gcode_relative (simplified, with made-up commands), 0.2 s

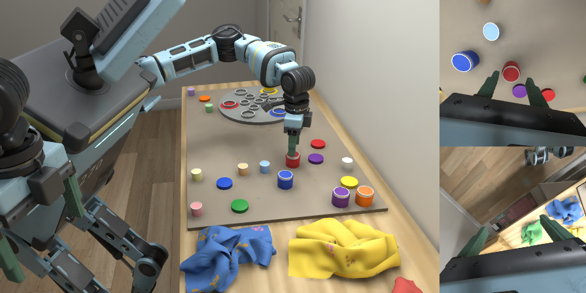R 342 -404 1125, 0 0 -100, 0 100 0, 110. L 570 295 878, -1 0 -100, 1 100 0, 57. Base. Camera 700 -668 1484, -30 79 -53, 95 32 -6

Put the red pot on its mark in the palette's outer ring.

T2 G91 G1 X0.8 Y-2.3 Z-4.0
